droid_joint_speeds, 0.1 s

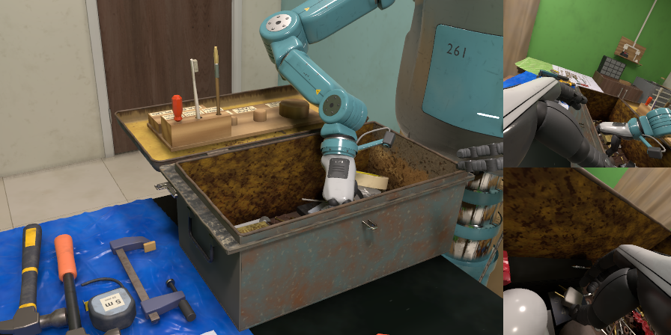R joints 69 28 -95 100 30 -48 60, 475 -13 808, -1 10 -99, 84 54 4, 30, tips 15 25 124, 21 69 125, 4 69 125. L joints -9 27 13 134 81 -58 28, 377 159 1005, 1 -92 -39, -99 4 -12, 96, tips 15 12 123, 21 -106 124, 4 -106 125. Torso joints 308. Base. Camera 1090 452 1321, -58 -68 -45, -77 64 2

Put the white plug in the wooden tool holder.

[-0.08, -0.04, -0.01, -0.11, -0.07, 0.07, -0.01, 0.69, 0.000, 0.000, 0.000, 0.000, 0.000, 0.000, 0.000, 0.000, 0.000, 0.00, 0.00, 0.00, 0.00, 0.00, 0.00, 0.00, 0.00, 0.000, 0.000, 0.000, 0.000, 0.000, 0.000, 0.000, 0.000, 0.000, 0.000, 0.000, 0.000, 0.00]
